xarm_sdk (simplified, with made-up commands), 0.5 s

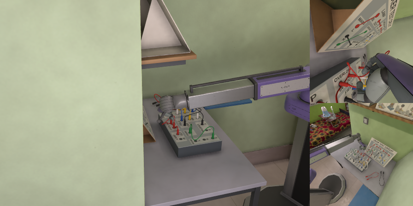R 633 -487 948, -61 0 -79, 0 -100 0, 7, tips 18 29 104, 18 66 105, 6 36 86, -9 32 78, -18 32 70. Base. Camera 1702 817 1928, -53 -71 -47, -80 60 0
arm.set_servo_cartesian([633.1, -487.4, 948.0, -179.8, 37.8, 0.2])
arm.set_gripper_position(64)
arm.move_thumb(17.7, 29.0, 104.2)
arm.move_index(17.7, 66.1, 104.9)
arm.move_middle(6.4, 35.9, 86.1)
arm.move_ring(-8.6, 31.7, 78.4)
arm.move_little(-17.8, 32.0, 70.1)
base.move(0.0, 0.0, 0.0)

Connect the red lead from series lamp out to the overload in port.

arm.set_servo_cartesian([608.5, -597.9, 982.1, -179.0, 17.8, 1.5])
arm.set_gripper_position(42)
arm.move_thumb(17.5, 31.3, 103.2)
arm.move_index(17.4, 64.6, 104.4)
arm.move_middle(6.4, 35.9, 87.1)
arm.move_ring(-8.6, 31.7, 77.4)
arm.move_little(-17.8, 32.0, 71.1)
base.move(0.0, 0.2, 0.0)
